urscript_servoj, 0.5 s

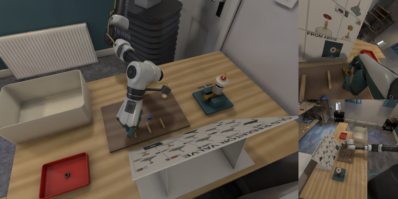R joints 24 44 71 7 -74 59, 469 -650 40, 1 -3 -100, 35 -94 3, 9, tips 18 29 107, 18 64 108, 7 43 65, -10 41 58, -22 41 52. Torso joints 301. Base. Camera 696 -821 584, -41 46 -79, 76 66 -1
servoj([0.4154, 0.7608, 1.2370, 0.1308, -1.2940, 1.0382])
rq_move(230)
set_thumb([0.018, 0.029, 0.107])
set_index([0.018, 0.064, 0.108])
set_middle([0.007, 0.043, 0.065])
set_ring([-0.010, 0.041, 0.058])
set_little([-0.022, 0.041, 0.052])
set_torso([0.301])
set_base([0.000, 0.000, 0.0000])

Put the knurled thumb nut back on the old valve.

servoj([0.4710, 0.6348, 1.4883, 0.0536, -1.5020, 0.9197])
rq_move(255)
set_thumb([0.018, 0.036, 0.103])
set_index([0.019, 0.055, 0.105])
set_middle([0.007, 0.044, 0.063])
set_ring([-0.011, 0.044, 0.055])
set_little([-0.021, 0.041, 0.051])
set_base([0.000, 0.000, 0.0001])
